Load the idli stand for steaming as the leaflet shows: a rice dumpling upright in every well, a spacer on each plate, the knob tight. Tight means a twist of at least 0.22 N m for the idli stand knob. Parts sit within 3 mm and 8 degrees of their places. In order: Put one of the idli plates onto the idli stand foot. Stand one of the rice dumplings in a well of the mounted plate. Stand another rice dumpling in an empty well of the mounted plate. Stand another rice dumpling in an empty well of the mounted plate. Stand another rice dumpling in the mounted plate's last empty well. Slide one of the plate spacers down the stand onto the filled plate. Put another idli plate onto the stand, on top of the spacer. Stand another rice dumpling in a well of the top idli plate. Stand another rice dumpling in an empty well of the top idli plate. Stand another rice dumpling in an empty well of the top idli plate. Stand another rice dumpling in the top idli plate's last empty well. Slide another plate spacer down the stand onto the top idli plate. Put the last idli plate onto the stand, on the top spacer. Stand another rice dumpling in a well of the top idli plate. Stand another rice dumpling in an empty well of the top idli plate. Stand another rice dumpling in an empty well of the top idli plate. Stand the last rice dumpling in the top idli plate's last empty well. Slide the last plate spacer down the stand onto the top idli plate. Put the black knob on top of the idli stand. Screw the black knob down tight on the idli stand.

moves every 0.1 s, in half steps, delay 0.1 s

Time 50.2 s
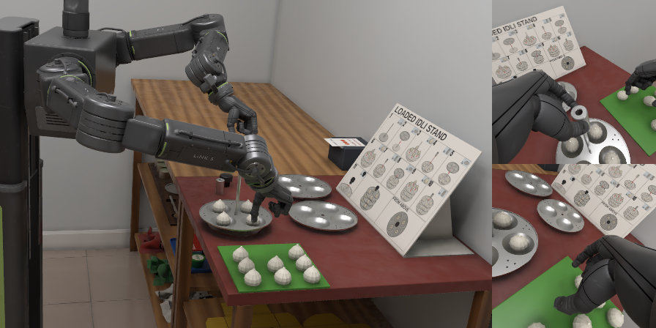C519 R525648591487597520582499557033t512508604i513570606m505537563r492534556l482533550e443591550 L509621632506588454401500487010t513476605i513445606m506463555r491465549l482466545e480573725

L499514502
L499518502
L497516503
L497512503
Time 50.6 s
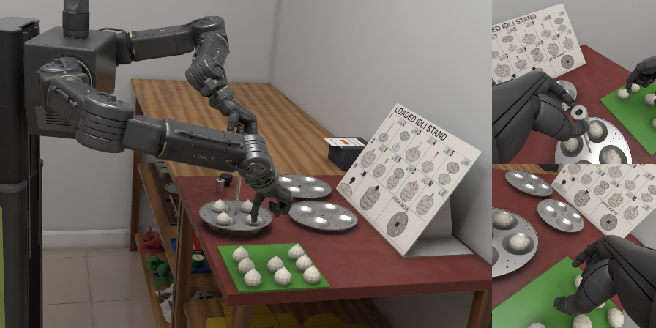C519 R525648591487597520582499557033t512508604i513570606m505537563r492534556l482533550e443591550 L510623632506588453401500487010t513476605i513445606m506463555r491465550l482465545e481574725

hold
hold
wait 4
L497496505
hold
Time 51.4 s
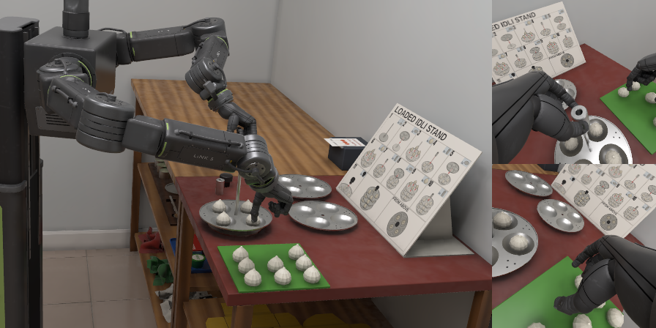C519 R525648591487597520582499557033t512508604i513570606m505537563r492534556l482533550e443591550 L509625632506588453401500487010t513476605i513445606m506463555r491465550l482465545e481575725

hold
hold
hold
L499530502e503512495
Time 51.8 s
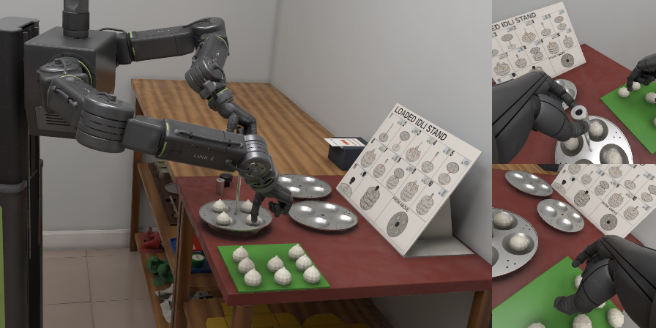C519 R525648591487597520582499557033t512508604i513570606m505537563r492534556l482533550e443591550 L509624633506588453401500487010t513476605i513445606m506463555r491465550l482465545e481575725

L499562502e507532488
L498592501e509548489
L496606501t499495499i501506498m500500501e510560485
L497612503
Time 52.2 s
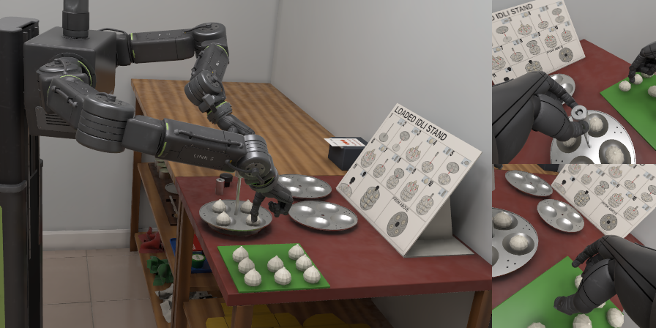C519 R525648591487597520582499557033t512508604i513570606m505537563r492534556l482533550e443591550 L509637632506588454401500487010t513477605i513445605m506463555r491465550l482465545e482581724

L497610503
L497598503t501493498i501507498
L496582501t501492498i501508498m500499499l501500499e501552489
L497554503t501490498i501509498r500500499
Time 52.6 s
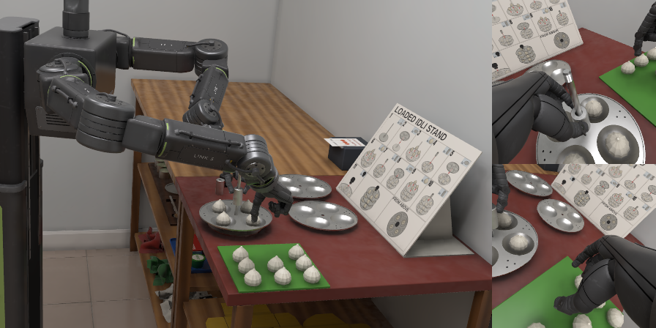C519 R525648591487597520582499557033t512508604i513570606m505537563r492534556l482533550e443591550 L509654632506588453401500487010t512476605i513445605m506463556r491465550l482465545e483592722

L497526503t501489497i501510497m500499498r500500498l500500498
Lt501491498i501509498r500499498
Lt501495499i501506499
Lm500500501r500500501l501500501
